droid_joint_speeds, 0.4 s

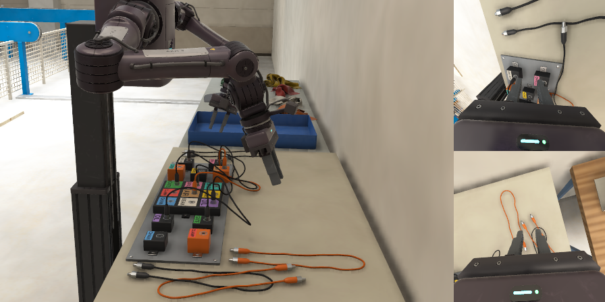R joints -15 78 12 116 -72 -23 -63, 442 -416 251, 37 -6 -93, -17 -99 0, 25. L joints -24 88 -8 105 -73 10 9, 242 399 139, -30 -29 -91, 95 -9 -29, 32. Torso joints 926. Base. Camera 385 -1541 670, -5 95 -31, 100 6 2

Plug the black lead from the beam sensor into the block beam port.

[0.01, 0.00, -0.03, -0.01, 0.03, -0.01, -0.01, 0.77, 0.83, -0.28, -0.60, 0.06, -0.38, -0.57, 0.32, 0.71, 0.007, 0.000, 0.000, 0.000]
